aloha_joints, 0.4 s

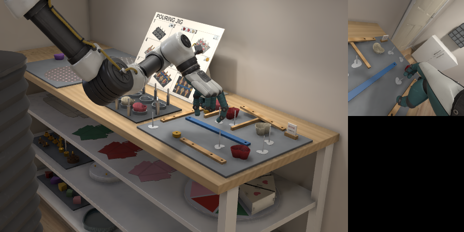R joints 9 38 81 0 -97 98, 361 -588 902, 0 0 -100, -27 -96 0, 59, tips 15 10 124, 24 84 125, 7 84 125, -10 40 66, -22 39 59. Torso joints 438. Base. Camera -963 -830 1447, 89 24 -38, 26 -97 1
[0.152, 0.657, 1.420, 0.003, -1.701, 1.706, 0.62, 0.015, 0.010, 0.124, 0.024, 0.084, 0.125, 0.007, 0.084, 0.125, -0.010, 0.040, 0.066, -0.022, 0.039, 0.059, 0.438, 0.000, 0.000, 0.000]

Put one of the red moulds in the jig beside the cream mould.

[0.090, 0.820, 1.244, 0.188, -1.562, 1.794, 0.62, 0.016, 0.009, 0.124, 0.024, 0.084, 0.125, 0.007, 0.085, 0.125, -0.010, 0.040, 0.066, -0.021, 0.039, 0.059, 0.438, 0.000, 0.000, 0.000]
